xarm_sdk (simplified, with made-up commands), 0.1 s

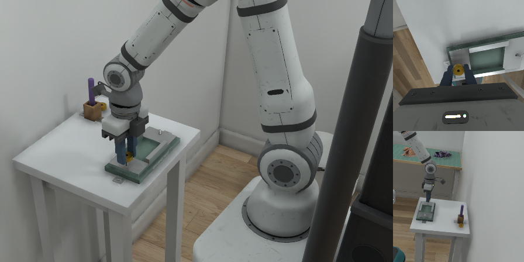R 430 77 52, 0 0 -100, 0 -100 0, 26. Base. Camera -211 815 803, 43 -70 -57, -83 -55 5
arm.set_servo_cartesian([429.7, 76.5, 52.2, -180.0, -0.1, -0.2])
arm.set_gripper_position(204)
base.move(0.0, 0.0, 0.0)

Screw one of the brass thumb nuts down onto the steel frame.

arm.set_servo_cartesian([430.0, 76.5, 49.2, -180.0, -0.1, -0.4])
arm.set_gripper_position(6)
base.move(0.1, 0.0, 0.0)
